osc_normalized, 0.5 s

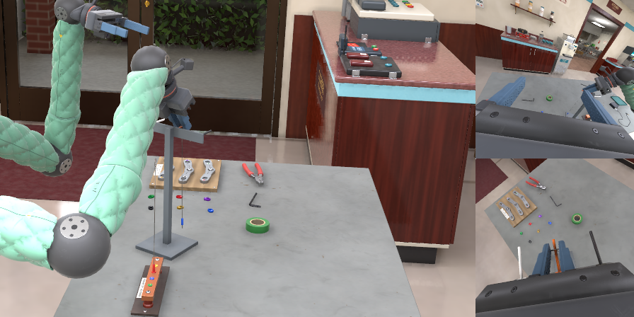R 696 242 1106, 26 54 -80, 90 -43 0, 17. L 504 539 1265, 94 -28 -18, -27 -96 9, 110. Camera 1017 -1559 1684, -9 94 -34, 99 12 5

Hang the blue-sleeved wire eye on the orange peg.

[-0.012, -0.030, -0.018, 0.000, 0.000, 0.000, 0.80, 0.000, 0.000, 0.000, 0.000, 0.000, 0.000, -1.00]
